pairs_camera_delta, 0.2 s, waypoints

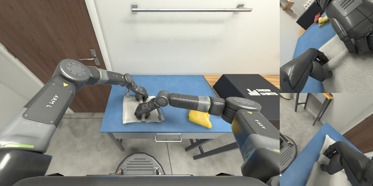R 17 167 636, -1 66 75, -100 0 -1, 30, tips 15 21 125, 21 66 126, 4 66 125, -12 64 121, -27 60 109. L 13 56 734, 1 66 75, -100 1 0, 29, tips 15 -21 125, 21 -66 126, 4 -65 125, -12 -62 122, -28 -90 109. Base. Head 0 48. Camera 771, 0 -66 -75

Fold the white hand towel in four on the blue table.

R: position x=+1 y=+3 z=+2 rotation rx=-0.2 ry=+0.1 rz=-0.2 grip=-11 thumb thumb_x=+0 thumb_y=+6 thumb_z=+0 index index_x=+0 index_y=-7 index_z=+0 middle middle_x=+0 middle_y=-6 middle_z=+0 ring ring_x=+0 ring_y=-4 ring_z=+0 little little_x=+0 little_y=-5 little_z=+0 | L: position x=-1 y=+3 z=+2 rotation rx=-0.1 ry=-0.1 rz=+0.1 grip=-9 thumb thumb_x=+0 thumb_y=-5 thumb_z=+0 index index_x=+0 index_y=+6 index_z=+0 middle middle_x=+0 middle_y=+4 middle_z=+0 ring ring_x=+0 ring_y=+5 ring_z=+0 little little_x=+0 little_y=+0 little_z=+0 | base forward=+0 left=+0 turn_left=+0.0
